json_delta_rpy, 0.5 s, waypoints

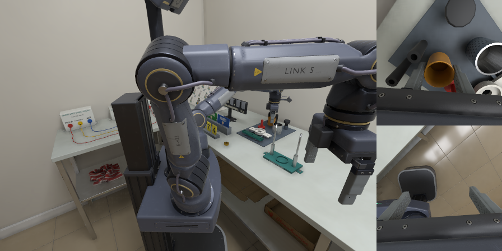R 365 -315 314, 0 0 -100, 0 -100 0, 110. L 582 523 61, 0 0 -100, -27 -96 0, 49. Base. Camera 110 -622 588, -8 90 -43, 100 6 -6

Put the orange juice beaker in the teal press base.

{"right": {"position": {"x": -0.2, "y": -0.8, "z": -0.1}}, "left": {"position": {"x": -6.9, "y": -50.5, "z": 90.0}, "grip": 0.41}, "base": {"forward": 0.3, "left": 0.0, "turn_left": 0.0}}
